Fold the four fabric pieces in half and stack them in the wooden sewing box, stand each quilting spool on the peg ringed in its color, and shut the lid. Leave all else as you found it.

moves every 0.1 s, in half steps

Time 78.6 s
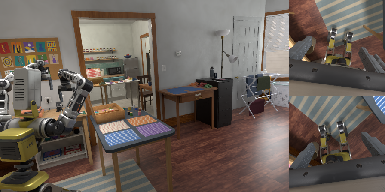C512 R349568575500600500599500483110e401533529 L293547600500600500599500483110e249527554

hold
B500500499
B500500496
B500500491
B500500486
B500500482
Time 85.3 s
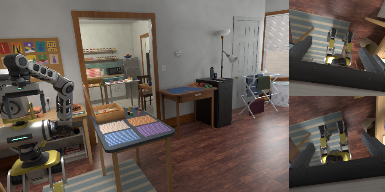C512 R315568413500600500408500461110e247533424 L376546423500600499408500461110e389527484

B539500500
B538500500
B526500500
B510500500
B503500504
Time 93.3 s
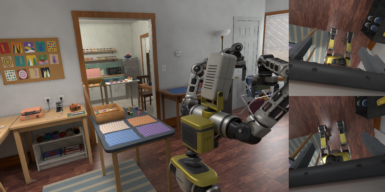C512 R669568497500600500540500408110e657533427 L659547557500600500540500408110e595527568

B547500500
B553500500
B558500500
B562500500
B565500500
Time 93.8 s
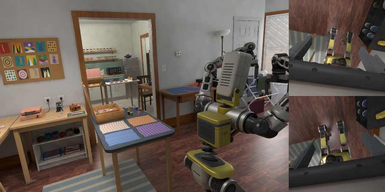C512 R699568509500600500540500408110e685533439 L688547570500600500540500408110e623527580

B567500500
B568500500
B567500500
B566500500
B564500500
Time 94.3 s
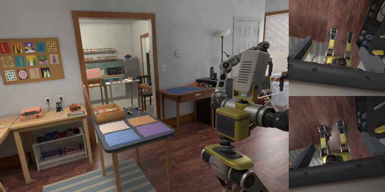C512 R730568523500600500540500408110e720533454 L720547583500600500540500408110e657527595

B560500500
B555500500
B549500500
B543500500
B536500500
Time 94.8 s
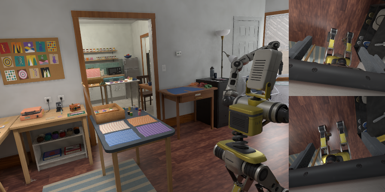C512 R759568536500600500540500408110e747533466 L749547596500600500540500408110e684527607

B528500500
B519500500
B511500500
B504500501
B503500505
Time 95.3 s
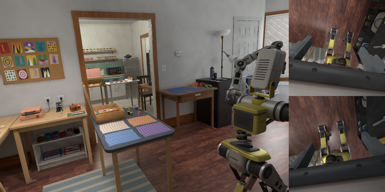C512 R766568539500600500540500409110e756533470 L755547599500600500540500409110e693527611

B508500511
B514500518
B519500525
B523501531
R500500502 B528501537
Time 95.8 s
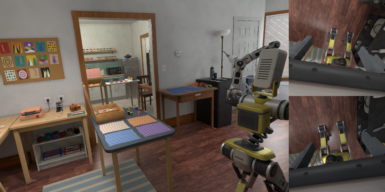C512 R773568551500600500549500413110e767533480 L757547610500600500549500413110e694527615

L500500502 B532501543
B536502549
B539502554
B543502559
B546503563
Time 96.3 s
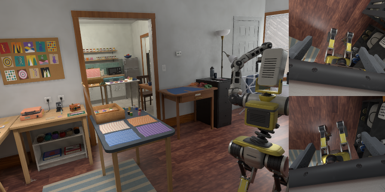C512 R786568580500600500566500424110e794533508 L758547635500600500566500424110e695527626

L500502502 B549503567
B552503571
B554504575
R500500502 B556504577
B558504579
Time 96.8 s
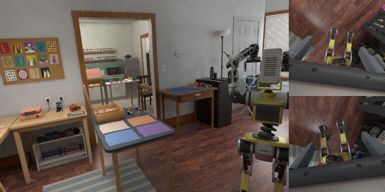C512 R793568624500600500584500446110e821533556 L751547669500600500584500446110e693527642

B559505581
B559505582
B560505582
B560504582
B560504582
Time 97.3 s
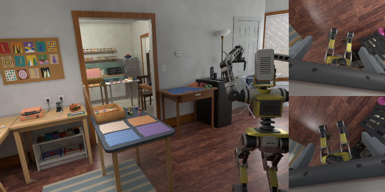C512 R787568673500600500597500475110e834533617 L733547702500600500597500475110e686527659

B559504581
B557505579
B556504577
B554504574
B552503571
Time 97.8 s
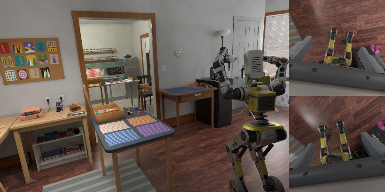C512 R768568712500600500600500503110e828533676 L709547725500600500600500503110e674527672

B549503567
B546503563
B543502559
R500500498 B540502555
B536502549
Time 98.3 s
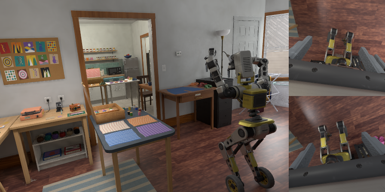C512 R742568742500600500596500528110e811533720 L681547740500600500596500528110e662527679

B531501543
B527501537
B523501531
B518500525
B513500519
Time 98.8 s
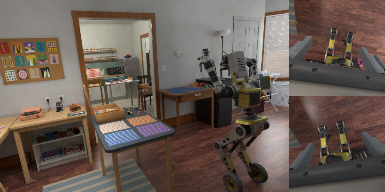C512 R728568754500600500592500539110e796533743 L667547744500600500592500539110e655527682

L504498500 B508500512
R502500500 B504500505
B503500503
B506500508
B511500515
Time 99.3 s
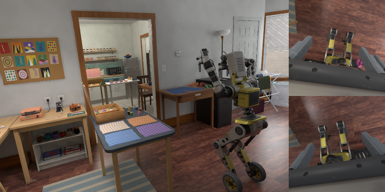C512 R724568757500600500590500543110e793533748 L663547745500600500590500543110e654527683

B516500522
B521500529
B526501535
R498500500 L498500500 B531501541
B535501546
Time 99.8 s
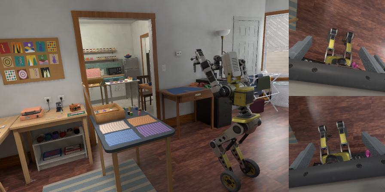C512 R708568766500600500585500553110e777533766 L650547747500600500585500553110e647527684

B538502552
B542503557
L498502498 B546503562
B549503566
R498500500 B551503570
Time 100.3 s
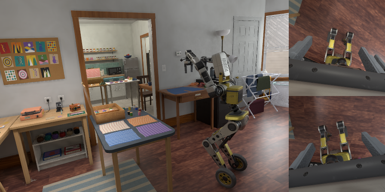C512 R671568779500600500569500573110e742533794 L619547747500600500569500573110e634527684

B553503573
B556504576
B558504578
L498500498 B559505580
B560505582
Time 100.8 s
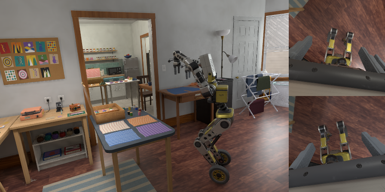C512 R628568783500600500547500588110e688533817 L588547737500600500547500588110e617527681

B560505583
B560504582
L500500500 B560504582
B560504581
B559505579
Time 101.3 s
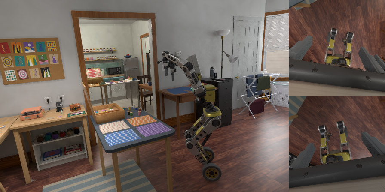C512 R580568772500600500517500599110e626533824 L555547716500600500517500599110e601527672

B557504577
B554504575
B552504572
B550503568
B547502563
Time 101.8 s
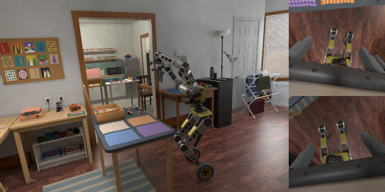C512 R538568747500600500485500599110e571533812 L532547686500600500485500599110e590527659

B543502559
B540502554
B536502549
B532501543
B527501537
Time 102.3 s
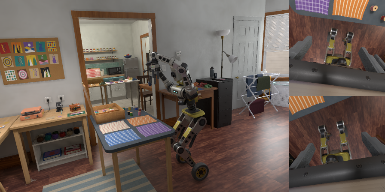C512 R518568727500600500468500595110e534533795 L523547666500600500468500595110e584527649

L500498502 B523501531
B518500525
R500500502 B513500518
L500500504 B508500511
B504500505
